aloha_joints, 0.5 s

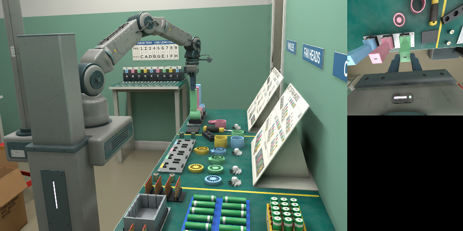R joints 20 56 -13 57 12 68 58, 665 -295 998, 0 0 -100, -100 0 0, 30. Torso joints 581. Base. Camera -1031 -556 1285, 95 21 -24, 20 -98 -4
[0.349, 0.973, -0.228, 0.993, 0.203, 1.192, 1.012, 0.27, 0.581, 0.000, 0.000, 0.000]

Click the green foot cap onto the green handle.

[0.349, 0.981, -0.229, 0.988, 0.203, 1.191, 1.013, 0.00, 0.582, 0.000, 0.000, 0.000]
